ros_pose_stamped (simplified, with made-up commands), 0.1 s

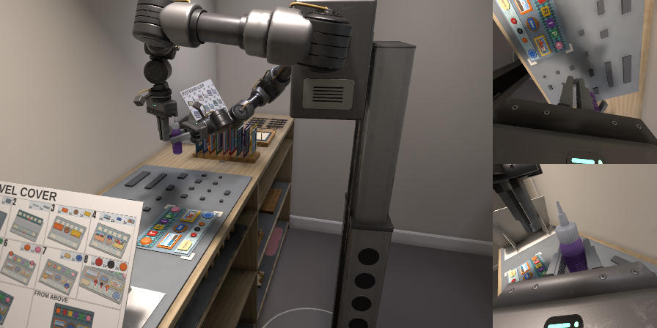R 554 -110 1068, 70 70 -14, 71 -71 1, 32. L 538 -11 1108, 0 0 -100, 79 -62 0, 8. Base. Camera 104 1049 1467, 14 -91 -38, -99 -15 0
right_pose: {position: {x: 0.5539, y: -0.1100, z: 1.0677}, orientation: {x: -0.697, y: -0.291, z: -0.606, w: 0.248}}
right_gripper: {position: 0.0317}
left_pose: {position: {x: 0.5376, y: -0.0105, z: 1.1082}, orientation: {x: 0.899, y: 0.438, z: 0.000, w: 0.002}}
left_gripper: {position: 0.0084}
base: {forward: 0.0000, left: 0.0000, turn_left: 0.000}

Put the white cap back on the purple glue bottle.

right_pose: {position: {x: 0.5526, y: -0.0812, z: 1.0415}, orientation: {x: -0.692, y: -0.303, z: -0.602, w: 0.259}}
right_gripper: {position: 0.0000}
left_pose: {position: {x: 0.5374, y: -0.0109, z: 1.1082}, orientation: {x: 0.899, y: 0.438, z: 0.000, w: 0.001}}
left_gripper: {position: 0.0002}
